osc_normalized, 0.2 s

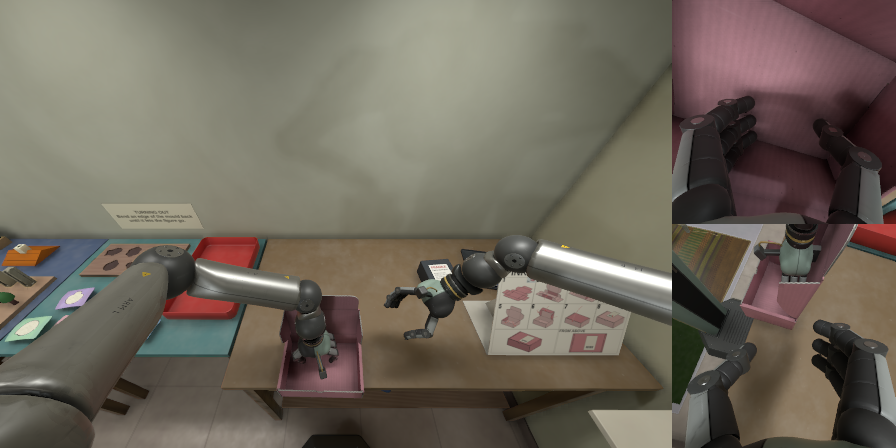R 418 -176 216, -11 65 -75, 94 32 14, 65, tips 0 -42 145, 23 41 147, 0 41 146, -23 41 147. L 392 60 20, 1 -1 -100, -27 96 -1, 67, tips 0 44 145, 23 -41 147, 0 -40 147, -23 -40 146. Base. Head 0 41. Camera 136 -2 801, 75 0 -66, 0 -100 0

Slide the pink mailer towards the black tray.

[-0.019, -0.140, 0.179, -0.232, -0.126, 0.220, -0.04, 0.000, 0.000, 0.000, 0.000, 0.000, 0.000, 0.000, 0.000, 0.000, 0.000, 0.000, 0.000, 0.107, -0.089, 0.009, 0.004, 0.004, 0.114, -0.09, 0.000, 0.000, 0.000, 0.000, 0.000, 0.000, 0.000, 0.000, 0.000, 0.000, 0.000, 0.000, 0.000, 0.000, 0.000, 0.000, 0.000]
